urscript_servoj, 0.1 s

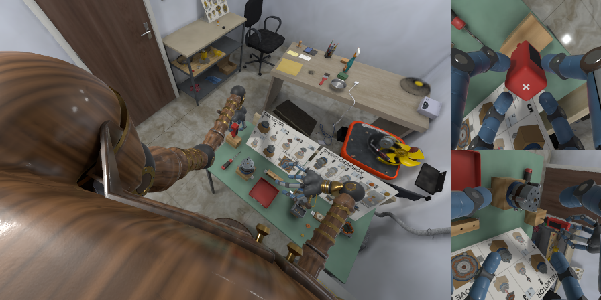R joints 15 -4 -6 104 53 -105 -44, 501 -87 296, -2 79 -62, 70 45 56, 116, tips 0 -68 179, 67 0 179, 0 67 179, -67 0 179. L joints 11 26 -4 70 2 -96 -108, 726 334 220, 0 0 -100, 18 98 0, 60, tips 0 40 179, 40 0 179, 0 -40 179, -40 0 179. Torso joints 731. Base. Camera 93 34 1138, 41 25 -88, 51 -86 0
servoj([0.2688, -0.0632, -0.1008, 1.8119, 0.9215, -1.8278, -0.7628]) # right
rq_move(104) # right
set_thumb([0.000, -0.068, 0.179]) # right
set_index([0.067, 0.000, 0.179]) # right
set_middle([0.000, 0.067, 0.179]) # right
set_ring([-0.067, 0.000, 0.179]) # right
servoj([0.1887, 0.4558, -0.0717, 1.2164, 0.0303, -1.6714, -1.8766]) # left
rq_move(177) # left
set_thumb([0.000, 0.040, 0.179]) # left
set_index([0.040, 0.000, 0.179]) # left
set_middle([0.000, -0.040, 0.179]) # left
set_ring([-0.040, 0.000, 0.179]) # left
set_torso([0.731])
set_base([0.000, 0.000, 0.0000])

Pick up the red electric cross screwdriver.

rq_move(103) # right
set_index([0.068, 0.000, 0.179]) # right
set_middle([0.000, 0.068, 0.179]) # right
set_ring([-0.068, 0.000, 0.179]) # right
servoj([0.1897, 0.4548, -0.0737, 1.1528, 0.0309, -1.6022, -1.8772]) # left
set_index([0.039, 0.000, 0.179]) # left
set_middle([0.000, -0.039, 0.179]) # left
